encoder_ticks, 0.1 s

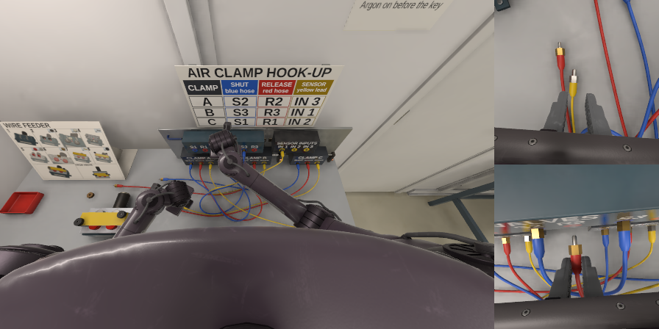R joints 22 -5 -53 85 30 -92 23, 490 77 178, 30 0 -95, 0 -100 0, 12. L joints -22 28 -8 116 -43 -84 129, 328 278 82, 14 28 -95, 91 -42 1, 22. Torso joints 934. Base. Head 0 60. Camera 121 2 778, 50 0 -87, 0 -100 0
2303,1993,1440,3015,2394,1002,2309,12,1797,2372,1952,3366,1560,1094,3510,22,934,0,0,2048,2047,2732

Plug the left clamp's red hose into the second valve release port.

2306,1987,1445,3006,2392,1005,2308,0,1797,2372,1952,3366,1560,1094,3510,22,934,0,0,2048,2045,2730
